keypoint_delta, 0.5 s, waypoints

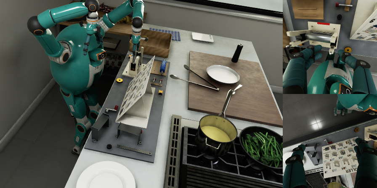R -202 673 1233, 0 100 0, 42 0 91, 126, tips 0 -75 146, 12 74 147, -12 74 147. L 44 844 1545, 3 98 18, -17 19 -97, 41, tips 0 29 146, 12 -28 147, -12 -29 147. Base. Camera 1078, 6 62 78, 99 -10 0

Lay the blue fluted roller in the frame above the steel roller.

R500500500 L566513545530499477466504495t500505500i500494500m500494500 B500500500
